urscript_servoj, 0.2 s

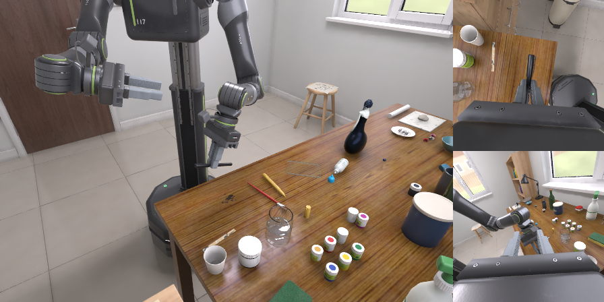R joints 63 -10 37 78 -97 -73, 569 161 397, -45 85 -26, 89 41 -21, 36. L joints 9 19 101 32 -91 -33, 499 276 152, 27 -23 -93, -66 -75 -1, 9. Torso joints 846. Camera 1149 444 626, -83 -16 -54, -19 98 0
servoj([1.0918, -0.1760, 0.6414, 1.3554, -1.7017, -1.2826]) # right
rq_move(173) # right
servoj([0.1585, 0.3269, 1.7574, 0.5498, -1.5871, -0.5842]) # left
rq_move(234) # left
set_torso([0.846])

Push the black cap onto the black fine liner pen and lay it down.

servoj([0.2003, 0.2508, 1.6315, 0.3789, -1.6350, -0.6217]) # left
rq_move(254) # left
